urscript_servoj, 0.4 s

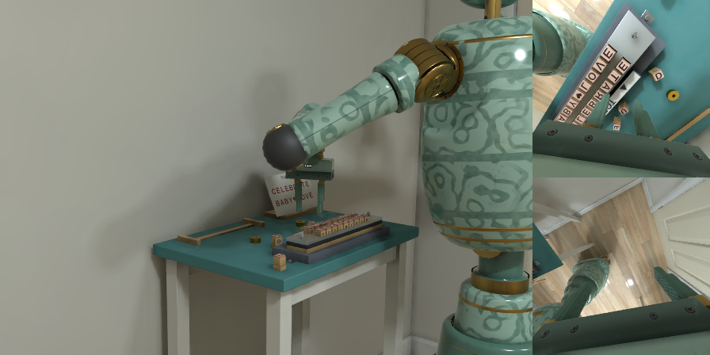R joints 41 88 -10 115 162 -151 90, 339 -457 342, 0 0 -100, 0 -100 0, 110. L joints 42 55 -51 125 103 -121 46, 366 257 94, 0 0 -100, 79 61 0, 41. Torso joints 348. Base. Camera -787 1314 438, 77 -62 -17, -62 -78 1
servoj([0.7240, 1.5327, -0.1671, 2.0050, 2.8226, -2.6275, 1.5664]) # right
rq_move(0) # right
servoj([0.7281, 0.9611, -0.8900, 2.1762, 1.7994, -2.1129, 0.8052]) # left
rq_move(161) # left
set_torso([0.348])
set_base([0.000, 0.000, 0.0000])

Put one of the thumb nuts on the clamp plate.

servoj([0.7164, 1.5335, -0.1636, 2.0050, 2.8159, -2.6208, 1.5595]) # right
servoj([0.8043, 0.9709, -0.8575, 1.9126, 1.8041, -2.0408, 1.1658]) # left
set_base([0.000, 0.000, -0.0002])
